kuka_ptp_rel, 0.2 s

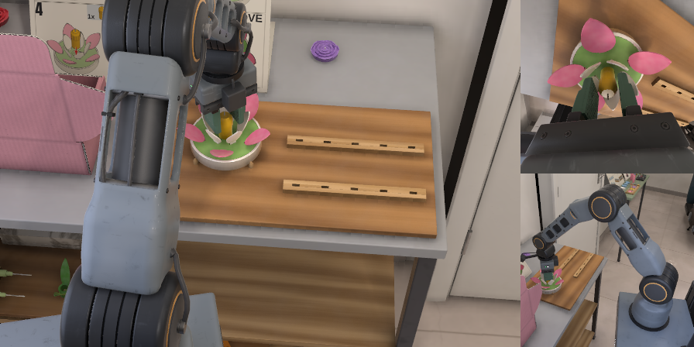R joints 20 37 99 -1 44 139, 506 -165 81, -1 -1 -100, 36 -93 0, 31. Torso joints 496. Camera -421 -69 1069, 63 -10 -77, -17 -99 0

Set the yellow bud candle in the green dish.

PTP_REL {A1 0.00, A2 -1.07, A3 0.01, A4 0.01, A5 1.04, A6 -0.01}
GRIP(37.6)
